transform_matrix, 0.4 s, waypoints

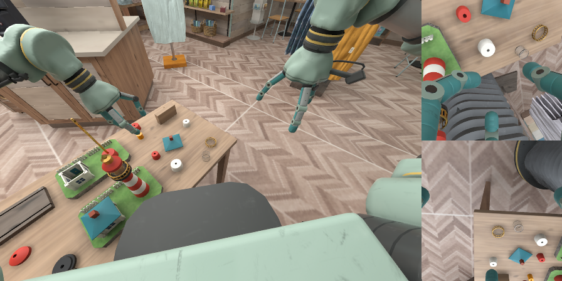R 383 -281 1082, 0 0 -100, -23 97 0, 142, tips 0 -82 147, 71 41 147, -71 41 147. L 471 186 1004, -4 -38 -93, 81 -56 19, 61, tips 0 47 146, 20 -11 147, -40 -23 147. Base. Camera 100 -13 1339, 61 -10 -79, -17 -99 0
right matrix: -0.973 -0.232 0.000 0.383 -0.232 0.973 -0.003 -0.281 0.001 -0.003 -1.000 1.082; gripper: 0.142; thumb: 0.000 -0.082 0.147; index: 0.071 0.041 0.147; middle: -0.071 0.041 0.147
left matrix: 0.591 0.805 -0.039 0.471 0.738 -0.560 -0.376 0.186 -0.325 0.194 -0.926 1.004; gripper: 0.061; thumb: 0.000 0.047 0.146; index: 0.020 -0.011 0.147; middle: -0.040 -0.023 0.147
base: 0.000 0.000 0.000

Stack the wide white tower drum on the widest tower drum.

right matrix: -0.973 -0.232 0.000 0.383 -0.232 0.973 -0.004 -0.281 0.001 -0.004 -1.000 1.082
left matrix: 0.639 0.766 -0.072 0.440 0.696 -0.616 -0.368 0.116 -0.326 0.185 -0.927 0.835; thumb: 0.000 0.048 0.146; index: 0.020 -0.012 0.147
